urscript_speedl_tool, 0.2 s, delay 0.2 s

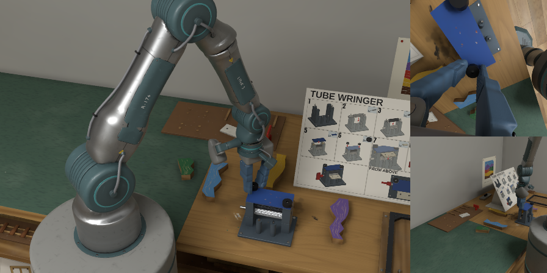R 87 1117 1195, 0 100 -1, -89 0 -45, 24. Base. Camera 1238, -2 62 79, 100 3 0

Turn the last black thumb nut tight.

speedl(in_tool([-0.024, -0.006, 0.001, 0.01, 0.00, 2.11]), a=5)
rq_move(216)
set_base([0.000, 0.000, 0.00])
